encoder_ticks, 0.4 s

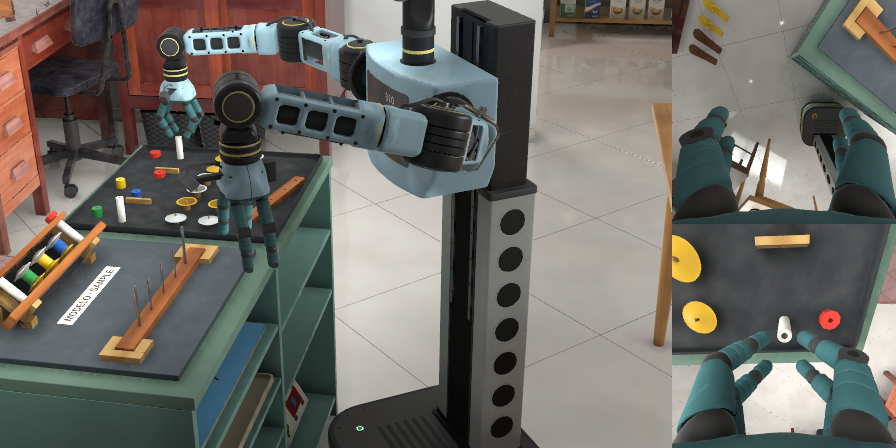R joints 88 85 -91 60 92 -87 9, 386 -662 73, 0 0 -100, 83 -56 0, 27, tips 19 -21 131, 19 22 131, -19 22 131, -19 -21 131. L joints 124 54 -109 68 -75 106 -77, 518 402 277, 0 0 -100, 0 -100 0, 112, tips 19 66 131, 19 -66 131, -19 -66 131, -19 66 131. Torso joints 603. Base. Camera 865 1712 947, -31 -85 -43, -93 36 -2
3050,3017,1009,2729,3090,1058,2148,27,19,-21,131,19,22,131,-19,22,131,-19,-21,131,3460,2659,811,2819,1192,3255,1171,112,19,66,131,19,-66,131,-19,-66,131,-19,66,131,603,0,0,2048

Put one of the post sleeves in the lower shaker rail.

3027,3012,1000,2724,3105,1086,2147,14,19,-14,131,19,15,131,-19,15,131,-19,-14,131,3460,2659,811,2819,1192,3255,1171,112,19,66,131,19,-66,131,-19,-66,131,-19,66,131,603,0,0,2048
